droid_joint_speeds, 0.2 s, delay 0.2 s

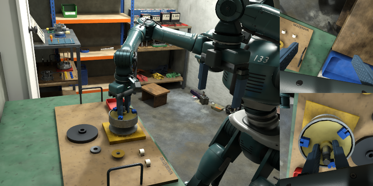R joints 107 43 -111 97 -79 80 -58, 482 -212 110, 0 0 -100, 94 33 0, 25. L joints 125 40 -93 100 -60 105 -117, 402 166 325, 1 0 -100, 0 100 0, 110. Torso joints 379. Base. Camera 884 618 599, -45 -79 -41, -88 48 4

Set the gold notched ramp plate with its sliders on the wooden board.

[0.17, 0.00, 0.13, -0.06, 0.16, 0.25, -0.05, 1.00, 0.00, -0.01, 0.00, -0.01, 0.00, 0.00, 0.00, 0.00, 0.000, 0.000, 0.000, 0.00]
